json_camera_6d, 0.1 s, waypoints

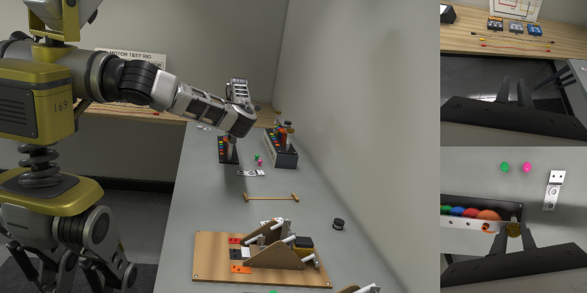R 46 -30 1263, -10 92 37, 36 38 -85, 27. L -668 -300 1318, 8 30 95, 98 16 -14, 17. Base. Camera 535, 10 -92 -37
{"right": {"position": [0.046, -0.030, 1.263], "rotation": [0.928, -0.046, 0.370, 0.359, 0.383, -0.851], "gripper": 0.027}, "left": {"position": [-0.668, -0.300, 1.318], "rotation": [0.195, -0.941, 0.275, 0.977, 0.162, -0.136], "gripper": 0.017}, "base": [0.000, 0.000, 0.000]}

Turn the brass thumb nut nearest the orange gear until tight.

{"right": {"position": [0.045, -0.030, 1.263], "rotation": [0.931, -0.043, 0.363, 0.351, 0.383, -0.854], "gripper": 0.035}, "left": {"position": [-0.668, -0.299, 1.319], "rotation": [0.194, -0.941, 0.276, 0.977, 0.162, -0.136], "gripper": 0.017}, "base": [0.000, 0.000, 0.000]}
